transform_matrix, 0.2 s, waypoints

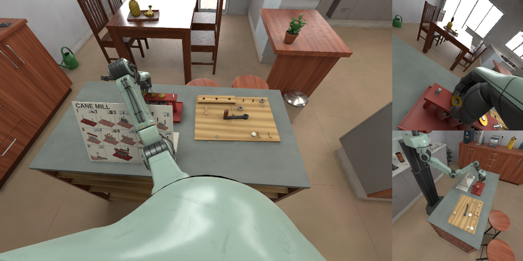R 677 411 158, 1 3 -100, 100 5 1, 23, tips 18 35 148, 30 77 150, 8 77 150, -14 51 67. Base. Head 11 56. Camera 100 13 753, 55 11 -83, 19 -98 0
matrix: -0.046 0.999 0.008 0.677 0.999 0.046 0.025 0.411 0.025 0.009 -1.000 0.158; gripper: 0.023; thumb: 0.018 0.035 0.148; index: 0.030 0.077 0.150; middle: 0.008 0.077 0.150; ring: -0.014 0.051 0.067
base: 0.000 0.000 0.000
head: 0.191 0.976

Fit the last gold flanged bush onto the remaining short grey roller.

matrix: -0.046 0.999 0.005 0.676 0.999 0.046 0.026 0.411 0.026 0.006 -1.000 0.156; gripper: 0.026; thumb: 0.018 0.033 0.148; index: 0.030 0.078 0.150; middle: 0.008 0.078 0.150; ring: -0.014 0.050 0.068
head: 0.184 0.973
